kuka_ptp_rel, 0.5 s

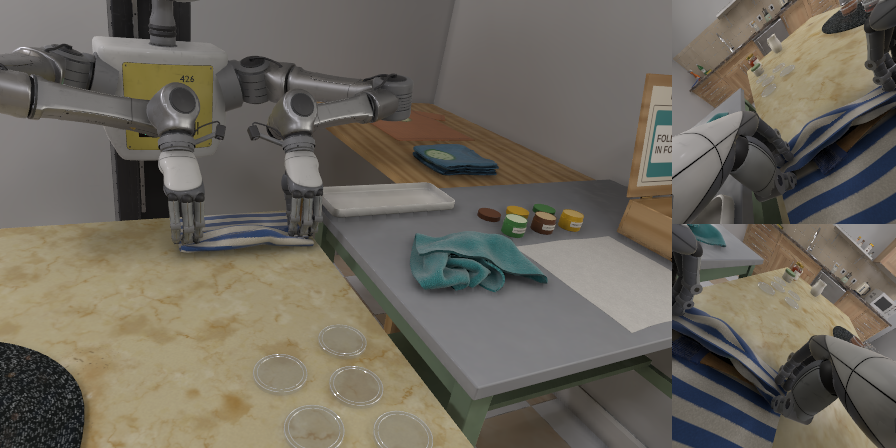R joints 90 51 -85 131 56 -89 110, 579 -68 790, 0 0 -100, 99 -13 0, 17, tips 16 34 134, 25 67 136, 7 66 135, -11 71 133. L joints 79 62 -76 130 53 -76 83, 606 133 789, 0 0 -100, -99 14 0, 17, tips 16 -33 134, 25 -66 136, 7 -67 136, -11 -74 133. Torso joints 466. Base. Camera 1417 -284 1245, -76 48 -44, 48 87 13

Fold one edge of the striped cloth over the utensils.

R: GRIP(38.4)
R: SET_thumb({thumb_x -0.5, thumb_y -0.2, thumb_z 0.0})
R: SET_index({index_x -1.0, index_y 2.1, index_z -0.7})
R: SET_middle({middle_x 0.6, middle_y 5.9, middle_z -0.1})
R: SET_ring({ring_x 0.0, ring_y -2.4, ring_z -1.4})
L: PTP_REL {A1 0.07, A2 -0.01, A3 0.04, A4 -0.09, A5 0.12, A6 0.00, A7 -0.08}
L: GRIP(41.0)
L: SET_thumb({thumb_x -0.4, thumb_y 0.6, thumb_z 0.1})
L: SET_index({index_x -0.2, index_y -6.2, index_z -0.6})
L: SET_middle({middle_x -0.1, middle_y -2.6, middle_z -0.3})
L: SET_ring({ring_x -0.4, ring_y 2.7, ring_z -1.0})
